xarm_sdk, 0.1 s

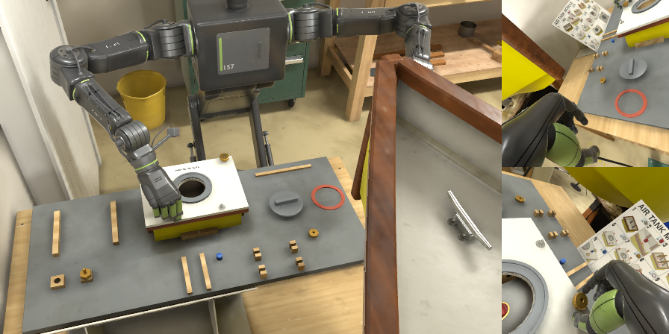R 541 -298 134, 1 -1 -100, 90 44 0, 18, tips 15 24 124, 15 70 125, 6 43 75, -10 40 66, -22 39 60. L 497 295 191, 1 0 -100, -68 73 -1, 22, tips 15 -21 124, 15 -73 125, 7 -43 74, -10 -40 66, -21 -39 60. Base. Camera 1373 -308 1095, -69 18 -70, 25 97 1
right.set_servo_cartesian([541.5, -298.3, 134.1, 179.9, 0.6, 116.1])
right.set_gripper_position(159)
right.move_thumb(15.3, 23.9, 124.3)
right.move_index(14.8, 70.3, 125.4)
right.move_middle(6.2, 43.5, 74.6)
right.move_ring(-10.0, 40.2, 66.3)
right.move_little(-21.6, 39.4, 60.0)
left.set_servo_cartesian([497.3, 295.2, 191.0, -179.6, 0.2, -136.8])
left.set_gripper_position(197)
left.move_thumb(15.3, -20.9, 124.3)
left.move_index(14.9, -73.1, 125.4)
left.move_middle(6.7, -43.1, 74.3)
left.move_ring(-9.7, -40.1, 66.1)
left.move_little(-21.0, -39.4, 59.8)
base.move(0.0, 0.0, 0.0)

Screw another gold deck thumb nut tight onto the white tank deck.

right.set_servo_cartesian([541.8, -299.0, 133.9, 179.9, 0.6, 133.6])
right.set_gripper_position(161)
right.move_thumb(15.2, 24.0, 124.3)
right.move_index(14.5, 70.2, 125.4)
right.move_middle(6.1, 44.3, 74.3)
right.move_ring(-9.8, 40.3, 66.6)
right.move_little(-21.4, 39.4, 60.0)
left.set_servo_cartesian([497.1, 295.2, 191.0, -179.6, 0.1, -136.8])
left.set_gripper_position(194)
left.move_thumb(15.0, -20.2, 124.3)
left.move_index(14.9, -72.8, 125.4)
left.move_middle(6.6, -43.1, 74.5)
left.move_ring(-9.7, -40.6, 65.5)
left.move_little(-20.8, -39.4, 59.9)
